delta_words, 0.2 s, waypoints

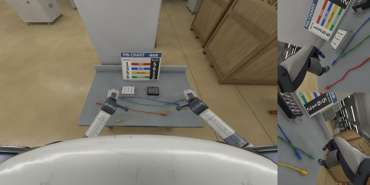R 371 643 357, 35 90 26, -18 -21 96, 21, tips 15 21 124, 15 72 126, 6 43 74, -10 40 66, -21 39 59. L -191 642 362, -33 89 30, -24 22 -94, 21, tips 15 -22 125, 15 -72 126, 6 -43 74, -10 -40 66, -21 -39 60. Base. Head 0 58. Camera 750, 0 85 53, 100 0 0

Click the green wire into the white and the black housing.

R right 6 down 66 away 20 tipnear 2 ccw 3 tipright 16 close 1t500500499i501500500m500500499r500500501l500500500 L right 56 down 66 away 20 tipnear 2 cw 5 tipleft 16 open 1t500500500i499499499m500500500r500500500l500500500 B500500500 E499500
